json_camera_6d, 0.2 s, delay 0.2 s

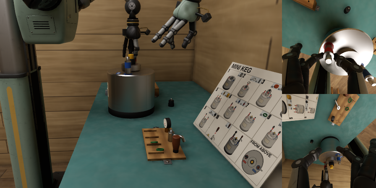R 135 -177 791, -19 84 51, -81 16 -57, 39, tips 0 -29 145, 23 102 129, 0 27 147, -23 100 131. L -40 -194 1134, 0 96 27, 39 25 -89, 20, tips 0 19 144, 23 -78 145, 0 -19 145, -23 -77 145. Base. Camera 388, 0 -96 -28
{"right": {"position": [0.135, -0.177, 0.791], "rotation": [0.555, 0.516, -0.652, -0.810, 0.157, -0.565], "gripper": 0.039, "thumb": [0.000, -0.029, 0.145], "index": [0.023, 0.102, 0.129], "middle": [0.000, 0.027, 0.147], "ring": [-0.023, 0.100, 0.131]}, "left": {"position": [-0.040, -0.194, 1.134], "rotation": [0.921, -0.106, 0.376, 0.391, 0.250, -0.886], "gripper": 0.020, "thumb": [0.000, 0.019, 0.144], "index": [0.023, -0.078, 0.145], "middle": [0.000, -0.019, 0.145], "ring": [-0.023, -0.077, 0.145]}, "base": [0.000, 0.000, 0.000]}

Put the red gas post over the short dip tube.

{"right": {"position": [0.136, -0.177, 0.791], "rotation": [0.555, 0.515, -0.653, -0.810, 0.156, -0.565], "gripper": 0.038, "thumb": [0.000, -0.029, 0.145], "index": [0.023, 0.102, 0.130], "middle": [0.000, 0.027, 0.147], "ring": [-0.023, 0.103, 0.128]}, "left": {"position": [-0.039, -0.193, 1.136], "rotation": [0.906, 0.112, -0.408, -0.423, 0.246, -0.872], "gripper": 0.005, "thumb": [0.000, -0.004, 0.133], "index": [0.023, -0.078, 0.145], "middle": [0.000, 0.017, 0.126], "ring": [-0.023, -0.078, 0.145]}, "base": [0.000, 0.000, 0.000]}
